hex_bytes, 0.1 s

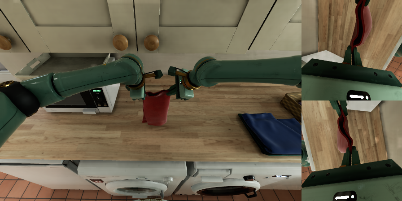R 85 381 422, -45 79 42, 0 -47 88, 5. L -34 387 422, 16 88 45, -1 46 -89, 5. Base. Head 0 46. Camera 1586, 0 72 70, 100 0 0

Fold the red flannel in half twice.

7EC7C2827800800800FFF7FA83782F800800800FFF800800800800800
